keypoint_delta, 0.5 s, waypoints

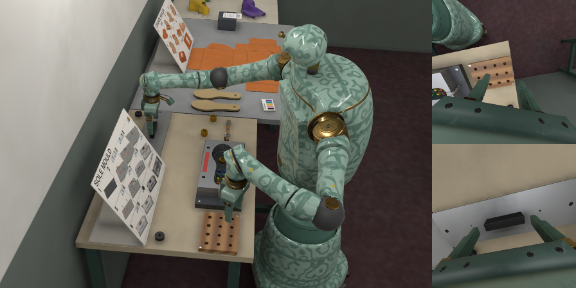R -227 1205 1693, 0 100 0, -9 0 -100, 110. L 94 1090 1069, -1 100 -1, -48 -1 -88, 59. Base. Camera 1262, 2 61 79, 100 -4 0

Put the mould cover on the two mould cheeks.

R500529499499501500501501500 L500500500 B500500500
